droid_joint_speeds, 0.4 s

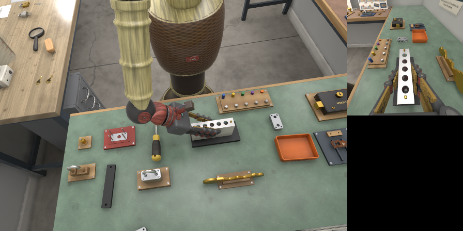R joints 22 43 22 89 55 62 27, 588 -9 76, 2 76 -65, 100 -3 0, 32. Torso joints 347. Base. Camera 902 -130 753, -50 0 -87, 15 98 -9

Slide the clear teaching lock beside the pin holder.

[0.00, -0.02, 0.00, 0.02, 0.00, 0.00, 0.01, 0.85, 0.000, 0.000, 0.000, 0.000]
